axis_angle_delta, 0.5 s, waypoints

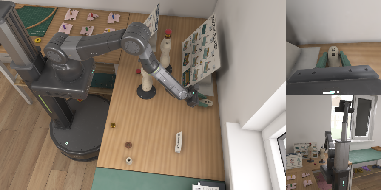R 832 -61 37, 85 6 -53, 7 -100 0, 42. Base. Camera 541 -737 1096, -5 54 -84, 99 11 1

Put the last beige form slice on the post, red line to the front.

position: -8.6 -0.4 6.7; rotation: -0.02 0.08 1.00 31.7; gripper: 3.1
base: 0.0 0.0 0.0
